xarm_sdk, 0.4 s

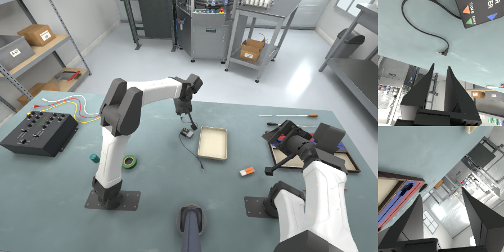R 281 -312 110, 84 12 -52, 21 82 54, 75. L 477 61 50, 55 18 -82, -32 95 -1, 25. Camera -84 3 640, 63 3 -78, 5 -100 0
right.set_servo_cartesian([281.1, -312.3, 110.3, 134.2, 41.6, 131.0])
right.set_gripper_position(850)
left.set_servo_cartesian([476.6, 61.0, 49.8, -179.1, 35.0, -160.6])
left.set_gripper_position(287)

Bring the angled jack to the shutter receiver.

left.set_servo_cartesian([475.5, 66.2, 36.6, -179.9, 34.8, -161.6])
